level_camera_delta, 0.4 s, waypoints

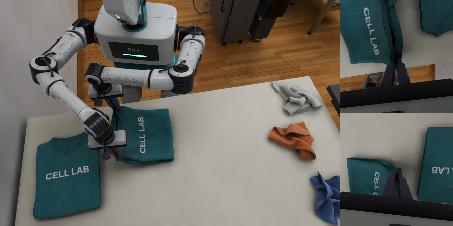R -226 935 295, 6 100 -6, -99 5 -9, 10. L -257 934 511, 6 100 2, -99 6 -11, 10. Base. Camera 1871, -2 89 46, 100 2 0

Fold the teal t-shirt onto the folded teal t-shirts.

R513470503499501499495 L514471504499501500496 B500500500
